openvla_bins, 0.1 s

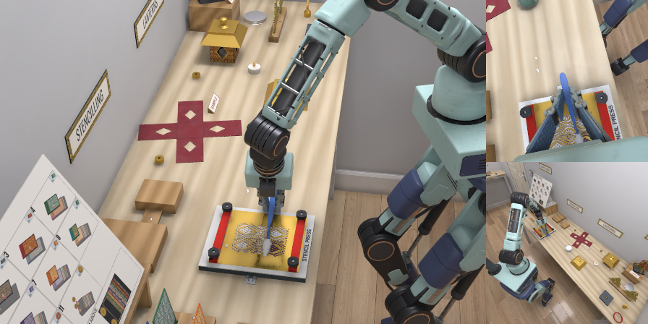R 65 93 1658, 7 50 86, 99 7 -12, 14. Base. Camera 1157, -3 -78 -63

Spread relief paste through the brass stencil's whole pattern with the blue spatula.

131 128 127 130 126 126 11 128 128 128
